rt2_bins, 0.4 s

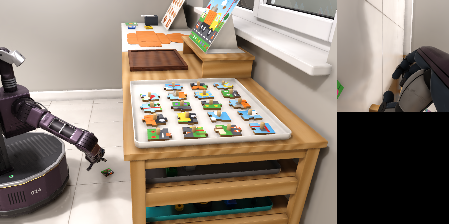R 451 -156 100, 72 2 -70, 11 98 14, 12, tips 14 22 90, 15 57 92, 5 37 62, -8 34 56, -18 33 50. Base. Camera -314 -1540 1161, 62 66 -43, 73 -68 2

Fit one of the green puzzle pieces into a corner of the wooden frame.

0 110 152 120 159 183 132 216 128 128 128 128 128 128 128 128 128 128 128 128 128 128 128 128 128 128
